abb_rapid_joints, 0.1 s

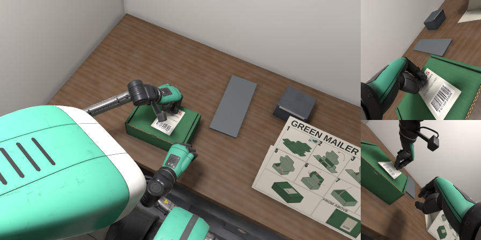R joints 20 40 -72 135 -41 -89 65, 370 -81 131, 54 -21 -81, 84 12 53, 4, tips 15 33 124, 16 60 125, 6 44 74, -10 40 66, -21 39 59. L joints 34 26 -43 100 28 -63 18, 526 43 94, 10 -6 -99, -87 47 -12, 0, tips 15 -43 120, 24 -48 125, 5 -48 124, -10 -42 60, -22 -41 54. Torso joints 333. Base. Camera -80 -235 1124, 48 20 -85, 45 -89 5
T_ROB_R: MoveAbsJ [20.4,40.2,-72.2,135.0,-41.1,-88.9,64.7], vmax, fine, tool0;
T_ROB_R: g_MoveTo 3.8;
T_ROB_R: Set_thumb [15.1,33.3,124.2];
T_ROB_R: Set_index [15.5,60.5,125.0];
T_ROB_R: Set_middle [6.5,43.6,74.2];
T_ROB_R: Set_ring [-9.7,40.3,65.8];
T_ROB_R: Set_little [-21.1,39.3,59.4];
T_ROB_L: MoveAbsJ [33.6,25.9,-43.2,100.0,27.9,-62.8,18.0], vmax, fine, tool0;
T_ROB_L: g_MoveTo 0.0;
T_ROB_L: Set_thumb [14.6,-42.6,120.1];
T_ROB_L: Set_index [24.5,-48.3,125.1];
T_ROB_L: Set_middle [4.6,-48.4,124.1];
T_ROB_L: Set_ring [-10.1,-41.7,60.3];
T_ROB_L: Set_little [-21.9,-40.5,54.3];
Set_torso [332.7];
Set_base [0.0,0.0,0.0];

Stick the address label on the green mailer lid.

T_ROB_R: MoveAbsJ [20.5,40.0,-72.0,134.7,-40.8,-88.9,64.6], vmax, fine, tool0;
T_ROB_R: g_MoveTo 4.1;
T_ROB_R: Set_thumb [15.2,33.3,124.1];
T_ROB_R: Set_index [15.2,59.7,124.9];
T_ROB_R: Set_middle [6.5,43.7,74.3];
T_ROB_R: Set_ring [-9.8,40.3,65.6];
T_ROB_R: Set_little [-20.8,39.3,59.3];
T_ROB_L: MoveAbsJ [33.8,25.4,-43.4,98.3,28.1,-62.5,17.7], vmax, fine, tool0;
T_ROB_L: Set_thumb [15.2,-41.5,121.2];
T_ROB_L: Set_index [25.5,-51.1,126.0];
T_ROB_L: Set_middle [4.5,-50.6,125.8];
T_ROB_L: Set_ring [-10.1,-41.7,60.5];
T_ROB_L: Set_little [-21.6,-40.5,54.3];
Set_base [0.1,0.0,0.0];
